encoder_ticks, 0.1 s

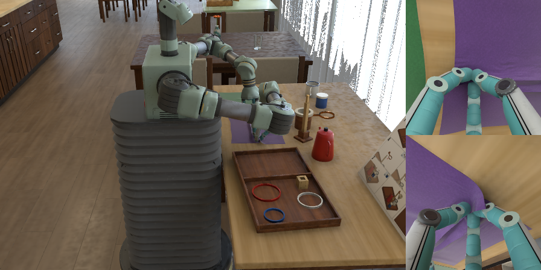R joints 78 11 -92 103 -124 94 58, 384 68 17, -13 18 -98, -99 -13 10, 1, tips 0 -13 147, 7 4 148, -5 3 148. L joints 75 69 -92 127 -128 80 -16, 394 283 18, 14 -19 -97, 58 -78 24, 2, tips 0 4 149, 7 -4 148, -13 -6 148. Torso joints 317. Base. Camera 122 -1516 883, 1 88 -47, 100 -2 -2
2930,2168,1004,3223,634,3113,2703,1,0,-13,147,7,4,148,-5,3,148,2906,2834,1001,3498,589,2953,1871,2,0,4,149,7,-4,148,-13,-6,148,317,0,0,2048

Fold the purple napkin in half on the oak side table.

2947,2173,1014,3239,650,3129,2706,0,0,-10,147,1,1,146,1,-1,146,2929,2845,1011,3508,607,2977,1856,0,0,0,147,1,0,146,-6,-3,147,317,0,0,2048
